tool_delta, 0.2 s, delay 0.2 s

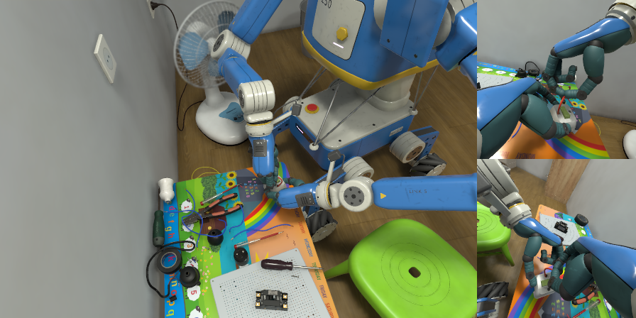R 23 651 455, 24 97 6, -26 13 -96, 0, tips 18 40 107, 19 51 109, 6 45 63. L 27 687 456, -39 57 72, 88 0 47, 26, tips 15 -18 124, 15 -73 125, 6 -45 63. Base. Camera 950, -9 77 63, 99 11 0

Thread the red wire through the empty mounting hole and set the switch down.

R493500506498515498500t500505497i501495497m500500500 L500500500500500500484t501488498i501511498m500500500 B500500500
